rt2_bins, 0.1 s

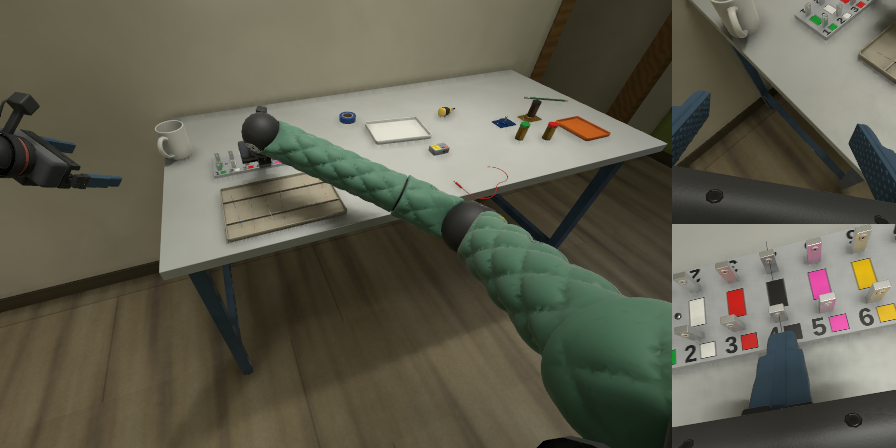R 944 55 840, 65 11 -75, 16 -99 0, 0. L 743 366 997, 72 -29 -63, -59 -73 -35, 110. Camera 143 -11 1350, 70 -13 -70, -18 -98 0

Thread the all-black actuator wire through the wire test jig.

0 130 129 128 128 128 128 255 128 128 128 128 128 128 0
